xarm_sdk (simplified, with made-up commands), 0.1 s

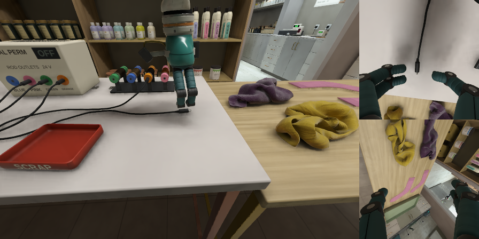R 452 -339 280, 70 -15 -70, 67 49 56, 126, tips 0 -75 146, 12 74 147, -12 74 147. L 497 69 37, 3 -4 -100, 93 37 1, 46, tips 0 32 130, 12 -31 131, -12 -31 130. Base. Head 11 35. Camera 194 16 194, 80 15 -58, 19 -98 0
right.set_servo_cartesian([451.9, -338.9, 280.3, 141.2, 26.5, 106.7])
right.set_gripper_position(850)
right.move_thumb(0.0, -74.9, 145.6)
right.move_index(11.5, 73.6, 146.7)
right.move_middle(-11.5, 73.6, 146.7)
left.set_servo_cartesian([497.1, 68.7, 37.3, 179.5, 2.9, 111.6])
left.set_gripper_position(307)
left.move_thumb(0.0, 31.9, 129.5)
left.move_index(11.5, -30.8, 130.7)
left.move_middle(-11.5, -30.8, 130.4)
base.move(0.0, 0.0, 0.0)
head.move(10.8, 35.4)

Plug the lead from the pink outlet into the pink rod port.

right.set_servo_cartesian([451.8, -338.9, 280.5, 141.2, 26.5, 106.7])
left.set_servo_cartesian([496.8, 68.8, 33.3, 179.7, 3.0, 111.5])
left.move_thumb(0.0, 32.7, 129.6)
left.move_index(11.5, -31.3, 130.8)
left.move_middle(-11.5, -30.9, 130.3)
